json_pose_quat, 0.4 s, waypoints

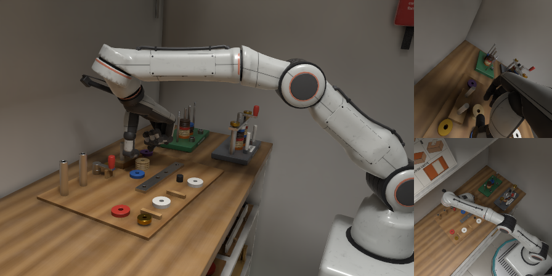R 700 160 907, 0 0 -100, -10 -100 0, 25, tips 24 34 155, 24 99 156, 9 62 106, -14 57 94, -31 55 85. Base. Camera 168 930 1276, 39 -87 -31, -90 -43 9
{"arm": {"position": [0.700, 0.160, 0.907], "rotation": [0.001, 0.999, -0.049, 0.001], "gripper": 0.025, "thumb": [0.024, 0.034, 0.155], "index": [0.024, 0.099, 0.156], "middle": [0.009, 0.062, 0.106], "ring": [-0.014, 0.057, 0.094], "little": [-0.031, 0.055, 0.085]}, "base": [0.000, 0.000, 0.000]}

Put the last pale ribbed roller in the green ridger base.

{"arm": {"position": [0.699, 0.162, 0.874], "index": [0.023, 0.099, 0.156], "ring": [-0.014, 0.058, 0.093], "little": [-0.030, 0.055, 0.085]}}
